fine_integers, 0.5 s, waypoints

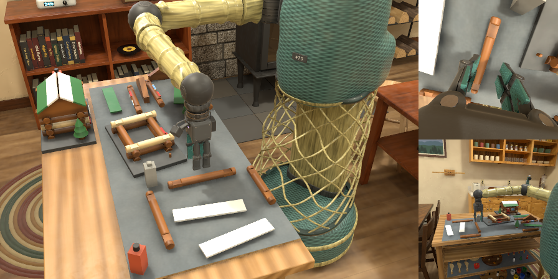R 765 8 91, -1 -2 -100, -50 -86 3, 44. Base. Camera 1497 679 851, -62 -53 -57, -65 76 -1
76486,769,9065,30077,-8101,-78,4374,0,0,0

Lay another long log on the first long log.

76369,2197,7952,30265,-8387,-67,4374,13,0,5
